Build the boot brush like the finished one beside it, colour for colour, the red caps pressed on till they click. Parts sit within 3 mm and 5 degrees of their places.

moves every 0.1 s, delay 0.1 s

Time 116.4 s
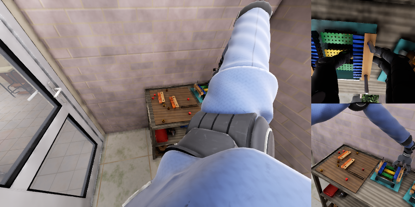C545 R651663482500600500598500519051t500463676i515536678m485536678e600516390 E454544

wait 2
Rt500507499i500494499m500494499
Rt500499500i500499500m500499500
R499497499t500499500i500502500m500502500
R499496499t500498500i500503500m500503500
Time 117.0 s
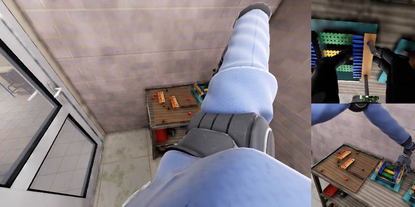C545 R651663482500600500598500519054t500461677i515537678m485537678e600516390 E454544

R499490498t500497500i500504500m500504500
R499481498t500494500i500506500m500506500
R498466499
R494455498
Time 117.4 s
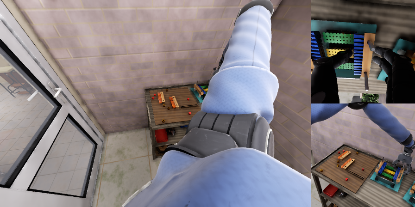C545 R651658482500600501598500519062t500457677i515541678m485541678e600513390 E454544

R480453499500502500500t500499500
R465460499500504500500
R450475499500506500500
R441488499499508500500e481486502
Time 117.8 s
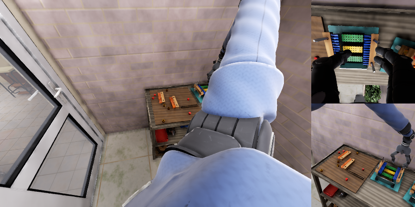C545 R638640483500600502599500514066t500455677i515544678m485544678e592494386 E454544

R438495499499510500500
R438496500500511500500
R436497499500513500500
R437498498500513501500
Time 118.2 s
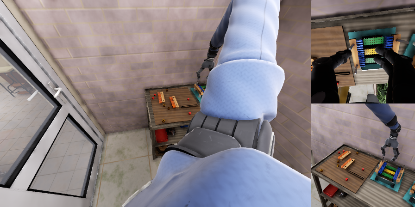C545 R611639483500600501600500497066t500455677i515544678m485544678e583486386 E454544

R438502499500513501500
R438506499500513501500
R439512499500513501500
R440516499500513500500
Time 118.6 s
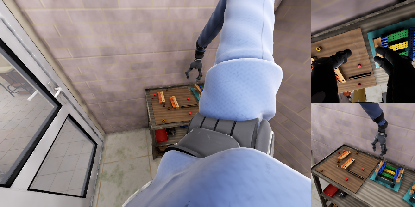C545 R585642483500600501598500478066t500455677i515544678m485544678e576485387 E454544

R440518499500513500500
R440517500500513501500
R441517499500512501500
R441517498500511501500
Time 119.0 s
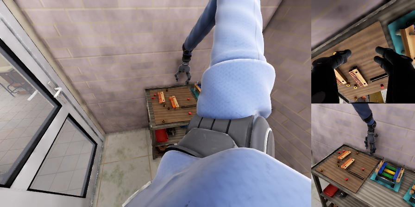C545 R562650483500600501592500461066t500455677i515544678m485544678e571488391 E454544

R442516499501509500500
R445515499501508500500
R453513499500506501500
R464511499500504501500
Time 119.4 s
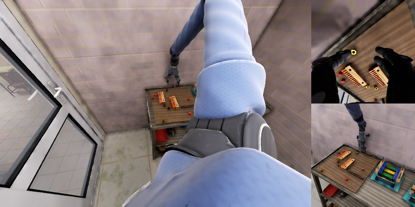C545 R538658482501600501586500449066t500455677i515544678m485544678e561494397 E454544

R475507499501503501500
R485503498
R494499498
R498498498
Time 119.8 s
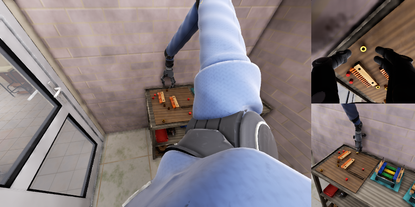C545 R528661482500600501584501446066t500455677i515544678m485544678e556497399 E454544

hold
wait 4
R501498499
hold
hold
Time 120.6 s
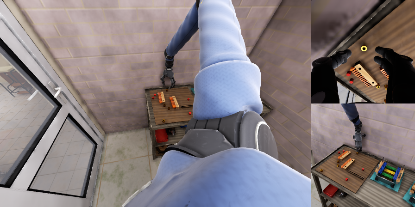C545 R528661482500600501584501446066t500455677i515544678m485544678e556498399 E454544

hold
R499506497500501500500t500509500i500491500m500492500
R499516496499501500500t500512500i500488500m500488500
R500523497t500512500i500488500m500488500
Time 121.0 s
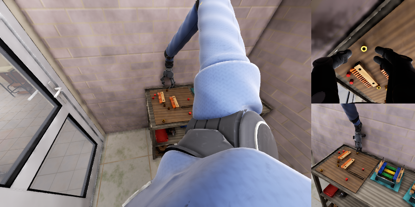C545 R528664482500600501584501446059t500459677i515540678m485541678e556498400 E454544

R500525499t500512500i500487500m500488500
R500520499t500501500i500499500m500499500
R500513498t500505499i500496499m500496499
R500504498t500504500i500496500m500497500
